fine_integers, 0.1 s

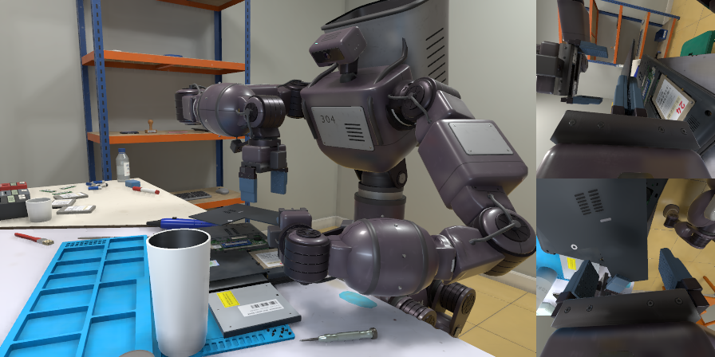R 566 101 157, 0 0 -100, -96 -29 0, 94. L 568 184 105, -47 -89 0, 1 0 -100, 2. Camera 1036 766 334, -58 -80 -18, -81 58 1
56599,10136,15738,25187,-18741,-55,9400,56775,18382,10535,-4896,-19512,19565,208

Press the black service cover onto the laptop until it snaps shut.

56564,10408,14818,25264,-18637,-65,9400,56860,18378,10545,-4890,-19508,19569,296
